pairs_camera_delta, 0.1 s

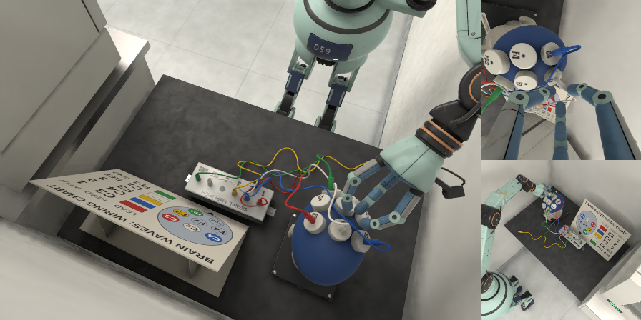R 205 87 528, -54 72 43, -52 11 -85, 23, tips 0 -18 147, 19 9 147, -18 10 147. Base. Camera 839, -1 -42 -91

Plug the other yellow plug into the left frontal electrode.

position x=+22 y=-33 z=+10 rotation rx=+2.4 ry=+7.3 rz=-0.5 grip=-3 thumb thumb_x=+0 thumb_y=+0 thumb_z=+0 index index_x=-2 index_y=+0 index_z=+0 middle middle_x=+2 middle_y=+0 middle_z=+0 | base forward=+0 left=+0 turn_left=+0.0
